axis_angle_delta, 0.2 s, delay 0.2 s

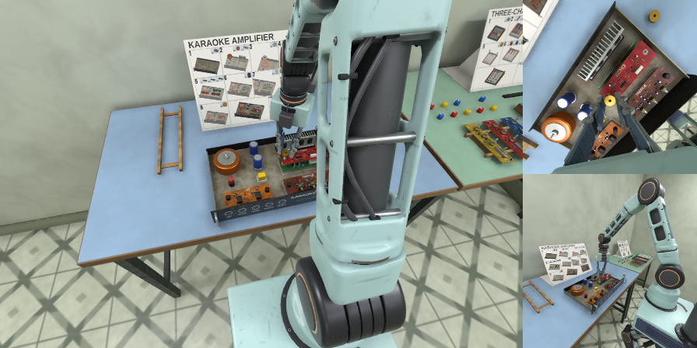R 453 -54 101, 0 0 -100, -57 -82 0, 23. Base. Camera -8 121 644, 57 -12 -81, -21 -98 0

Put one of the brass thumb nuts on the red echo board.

position: 0.1 0.2 -0.4; rotation: 0.68 -0.25 0.69 0.3; gripper: 0.1
